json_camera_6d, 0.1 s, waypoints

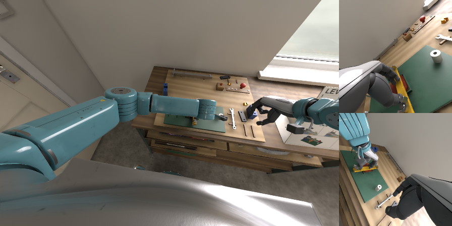R 344 16 450, 0 53 85, -18 -83 52, 19, tips 15 23 124, 15 71 126, 7 43 74. L 146 5 616, 0 54 84, -6 84 -54, 32, tips 9 -25 123, 24 -72 126, 6 -72 125. Base. Camera 588, 0 -53 -85
{"right": {"position": [0.344, 0.016, 0.450], "rotation": [-0.983, 0.157, -0.096, -0.184, -0.831, 0.525], "gripper": 0.019, "thumb": [0.015, 0.023, 0.124], "index": [0.015, 0.071, 0.126], "middle": [0.007, 0.043, 0.074]}, "left": {"position": [0.146, 0.005, 0.616], "rotation": [0.998, 0.054, -0.029, -0.061, 0.842, -0.536], "gripper": 0.032, "thumb": [0.009, -0.025, 0.123], "index": [0.024, -0.072, 0.126], "middle": [0.006, -0.072, 0.125]}, "base": [0.000, 0.000, 0.000]}

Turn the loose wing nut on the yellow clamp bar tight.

{"right": {"position": [0.344, 0.017, 0.450], "rotation": [-0.985, 0.147, -0.091, -0.173, -0.833, 0.526], "gripper": 0.019, "thumb": [0.015, 0.023, 0.124], "index": [0.015, 0.071, 0.126], "middle": [0.007, 0.043, 0.073]}, "left": {"position": [0.156, 0.022, 0.606], "rotation": [0.998, 0.052, -0.029, -0.059, 0.844, -0.534], "gripper": 0.031, "thumb": [0.019, -0.024, 0.124], "index": [0.024, -0.072, 0.126], "middle": [0.006, -0.072, 0.125]}, "base": [0.000, 0.000, 0.000]}
